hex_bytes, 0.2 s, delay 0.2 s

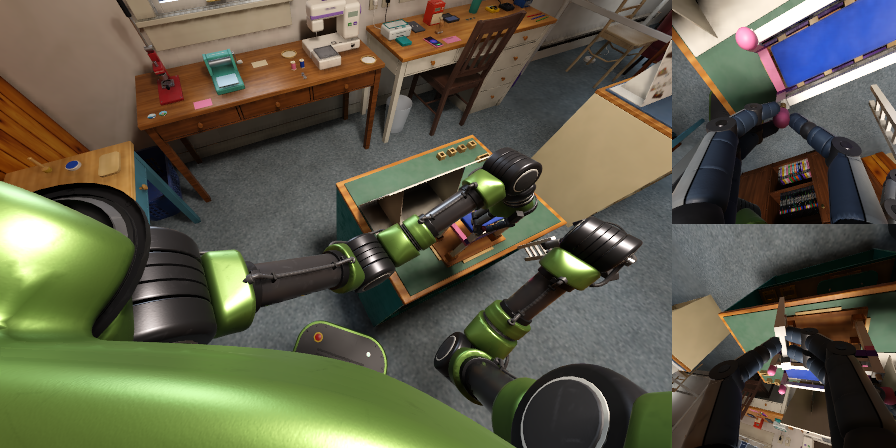R 572 561 248, 24 93 28, -93 30 -22, 2, tips 0 -10 145, 12 8 146, -12 9 146. L 416 581 314, 0 100 0, 99 0 -10, 9, tips 0 13 145, 12 -13 147, -12 -12 147. Base. Camera 835, 0 87 49, 100 0 0

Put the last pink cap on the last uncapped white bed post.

800800800800800800FF98008008008008008008008008007FF803842800800800FFF800800800800800800800800800800800800
